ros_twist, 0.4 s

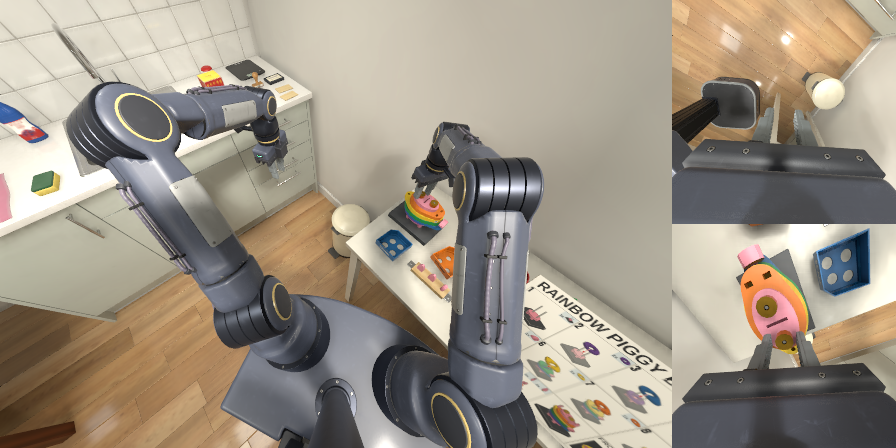R 609 -66 155, 0 0 -100, -68 73 0, 34. L 469 401 219, 0 0 -100, 100 0 0, 29. Base. Camera 38 27 750, 49 19 -85, 37 -93 0

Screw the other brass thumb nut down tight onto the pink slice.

right_twist: {linear: {x: 0.001, y: 0.001, z: 0.000}, angular: {x: 0.00, y: 0.01, z: 1.88}}
right_gripper: {position: 0.034}
left_twist: {linear: {x: 0.000, y: 0.000, z: 0.000}, angular: {x: 0.00, y: 0.00, z: 0.00}}
left_gripper: {position: 0.029}
cmd_vel: {linear: {x: 0.000, y: 0.000}, angular: {z: 0.000}}
